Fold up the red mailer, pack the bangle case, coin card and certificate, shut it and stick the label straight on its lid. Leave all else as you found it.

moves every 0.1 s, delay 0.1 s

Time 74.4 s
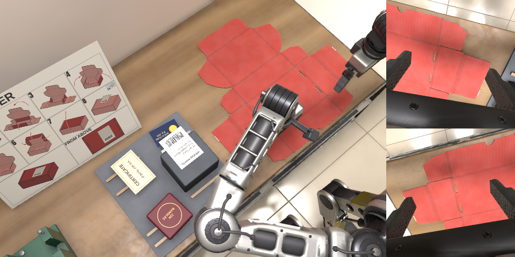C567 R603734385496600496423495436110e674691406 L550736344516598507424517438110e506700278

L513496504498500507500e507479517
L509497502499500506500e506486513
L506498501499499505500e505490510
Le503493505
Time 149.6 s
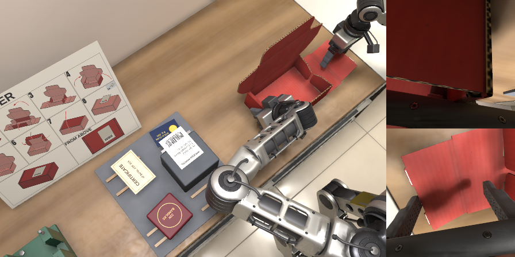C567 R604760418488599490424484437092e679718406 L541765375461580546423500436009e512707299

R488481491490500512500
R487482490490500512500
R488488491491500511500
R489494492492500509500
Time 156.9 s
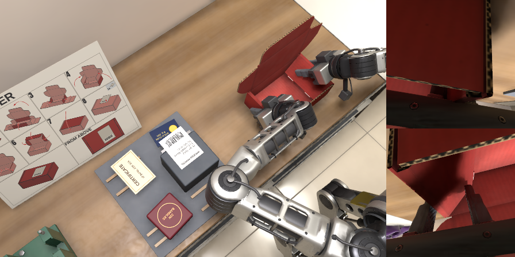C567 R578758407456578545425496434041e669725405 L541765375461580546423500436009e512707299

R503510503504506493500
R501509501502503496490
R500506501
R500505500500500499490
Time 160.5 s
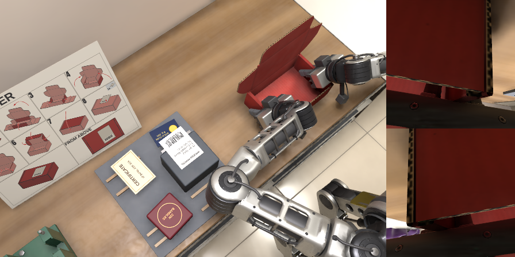C567 R581765409461579547423500436025e670728404 L541765375461580546423500436027e512707299

R500496500500500501505 L498497499501500501504e499495499
R504484495497500498500e502496501 L503486493498500498500e499487497
R508472489494500495504e496485504 L510474486494500495504
R512467483491500493500 L515466482491500493500
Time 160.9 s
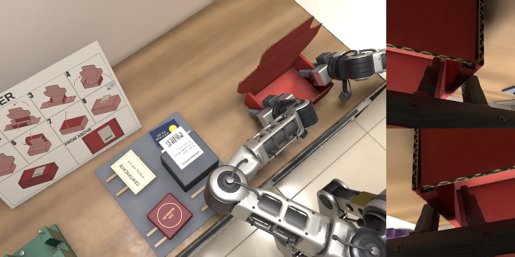C567 R582760407464583544423500437035e670726405 L542760373464582544423500437035e512704298

R516464482489499492508 L513464481488500491513
R524465487486496497500 L501468479485500489500
R531467495485495503508 L487473476484500488514
R536470503484494507500 L472479469485500488500
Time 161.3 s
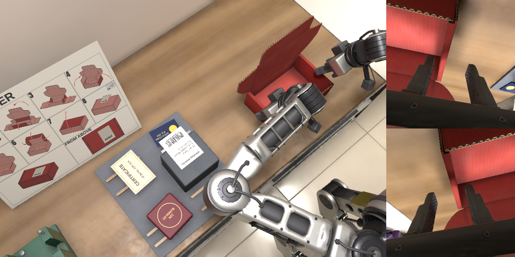C567 R591745401469591527425494434051e671718407 L544746364477593528423500437060e511696295

R537473507485493509505 L461486461486500489508
R529477506489495507500 L456493457490499492500e489501451
R520482503493498503505 L454498455493498495507e492503448
R514484501496499501500 L451500452495497496500e495508444
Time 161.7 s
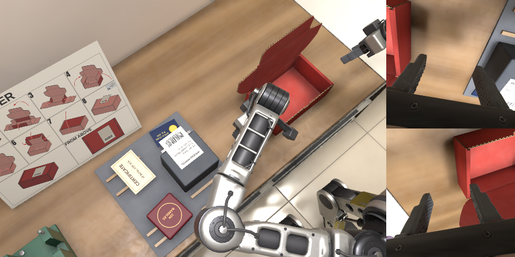C567 R605734404458591507432474432061e692715403 L527740347491599511423500436077e506695277

R513485501496499500505 L449500449496497496508e500509445
R512486500496499500500 L448501446496496497500
R511487500497499500504 L448501446496496498508
R509488500498500500500 L449500448496496498500
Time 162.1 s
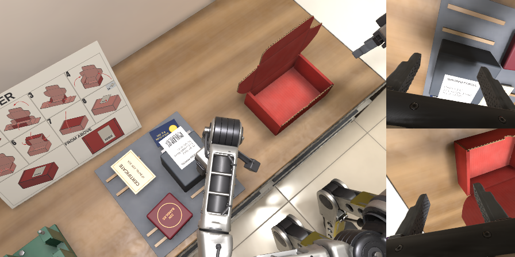C567 R610727404458591501433469432070e697712402 L505740323496600505426501432092e506699252

R508490501498500500505 L452500451497496498507
R507492501498500500500 L458500456497496499500
R506493500498500500505 L464500462498497499508
R504495500 L473500473499498500500
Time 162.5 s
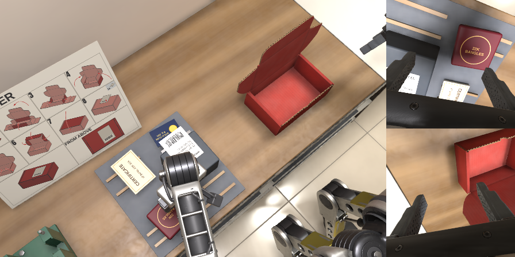C567 R614723404458591498433467433080e699710401 L486740302500600501430501428107e511703237

R502497500 L482503482499498500500
L491514491
L497526497
R500500500 L500533500
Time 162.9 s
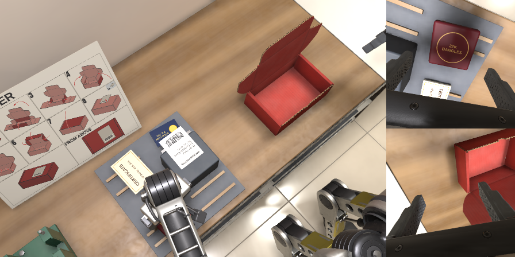C567 R615721404458591498433467433080e699710401 L479744295500600500432501427107e513704233

L500533501
L500521500
hold
hold
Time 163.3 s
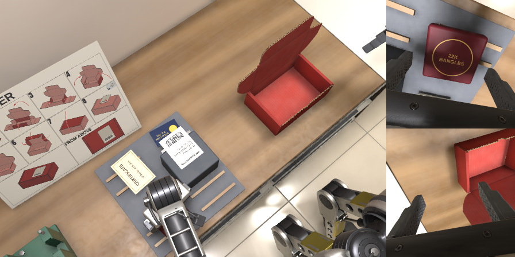C567 R615721404458591498433467433080e699710401 L479755295500600500432500427107e514706232

hold
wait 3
R501500500
hold
hold
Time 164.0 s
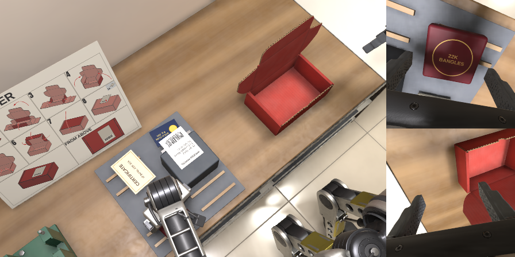C567 R615721404458591498433467433080e699710401 L479755295500600500432500427107e514706232

hold
L498506499
L497512499
L498519499
L499522500
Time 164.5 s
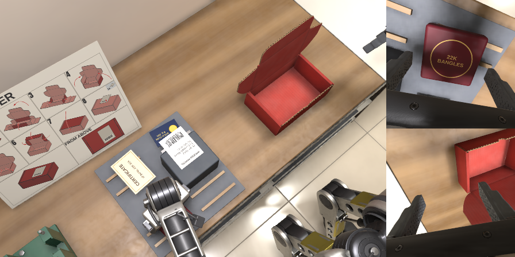C567 R615721404458591498433467433080e699710401 L479757295500600500432500427107e514706232

L500517500
L500509500
L500503500
hold
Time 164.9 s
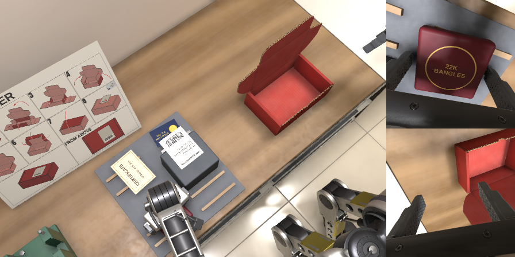C567 R615721404458591498433467433080e699710401 L478765295500600500432500427107e514707232

L500500500500500500473
hold
hold
hold
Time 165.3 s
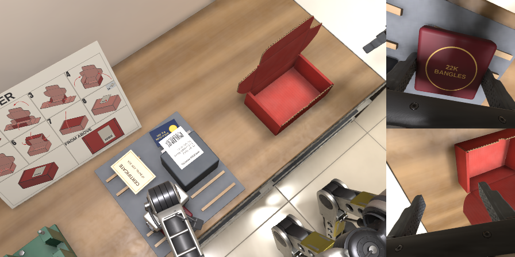C567 R615721404458591498433467433080e699710401 L478765295500600500432500427090e514707232

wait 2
L500489500
L500477500
L501467500
L501461501
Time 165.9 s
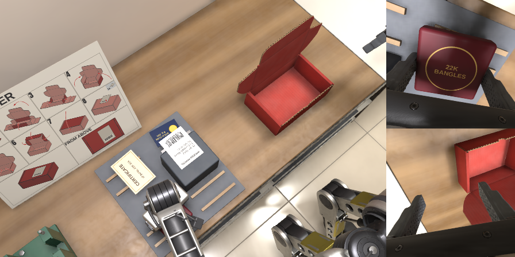C567 R615721404458591498433467433080e699710401 L478760295500600500432500427090e514706231

L505459505
L511463512
R500500500 L524474524e494491516
L535486534e493489520
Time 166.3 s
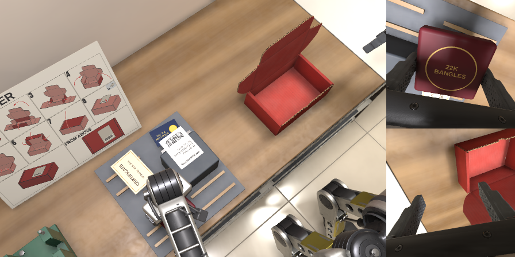C567 R615721404458591498433467433080e699710401 L481743297500600501432500427090e512704234

L540495539
L541499540500501500500
L543501541
L545501543500502499500
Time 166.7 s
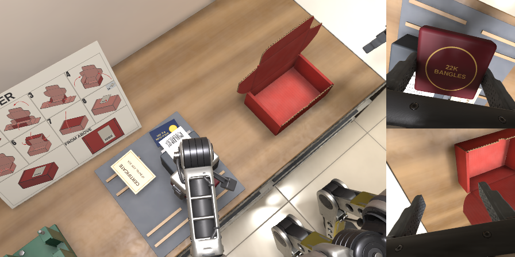C567 R615721404458591498433467433080e699710401 L500739316499600500431499428090e507700248

L546501544500502499500
L546501545500502500500
L547501545501503500500e500491550
L546502545e505490553
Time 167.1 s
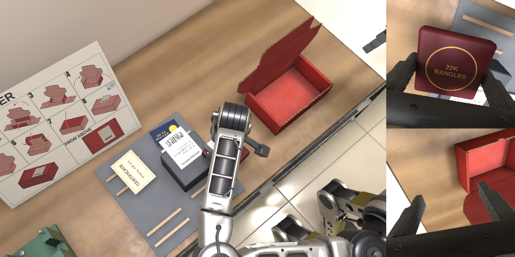C567 R615721404458591498433467433080e699710401 L517740333499600499429499429090e505698264

L544502545500502500500e509492554
L543502544500503500500e514495555
L543503544e518496552
L543504544501502499500e522497550
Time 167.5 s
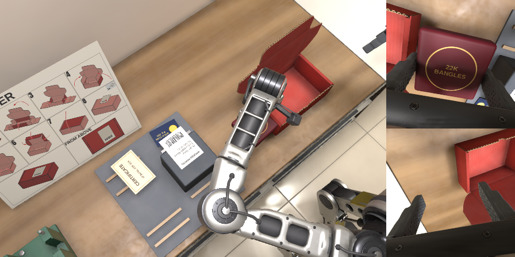C567 R615722404458591498433467433080e699710401 L539741356499600499426499432090e511694294

L542504544501503500500
L542505544501503500500
L541506545501503500500
L538505542501503500500
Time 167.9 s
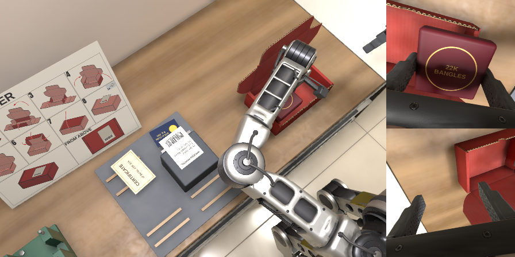C567 R615721404458591498433467433080e699710401 L556743373500600499424499435090e520694311

L523503526
hold
L498499500
hold
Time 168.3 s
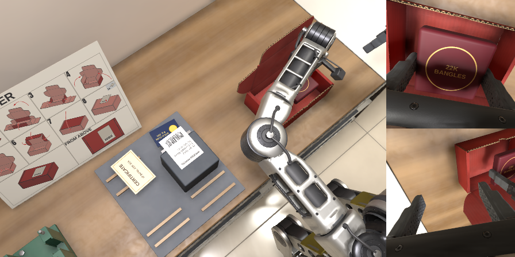C567 R615721404458591498433467433080e699710401 L566745385500600500423500437090e531695322

L500503501
L499520501e500507502
L499537501e499515502
L500539500e498519501
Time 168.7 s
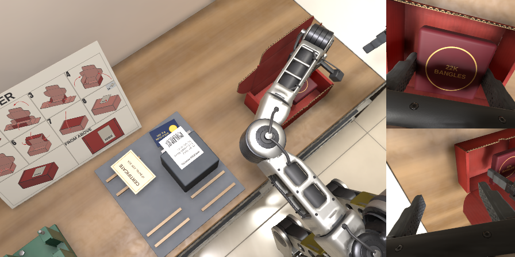C567 R615721404458591498433467433080e699710401 L566748385500600500423500437090e531696323

L500533500e499516501
L500525500
L500519500
L500511500
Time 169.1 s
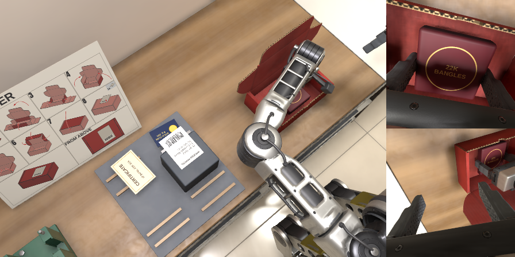C567 R615721404458591498433467433080e699710401 L566763385500600500423500437090e530704323

L500505500500500500513
L500501500
hold
hold
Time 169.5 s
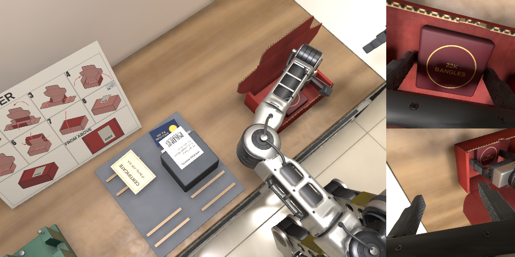C567 R615721404458591498433467433080e699710401 L566766385500600500423500437103e530705323

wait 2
L500479500
L500458500
L500453499
L497460496
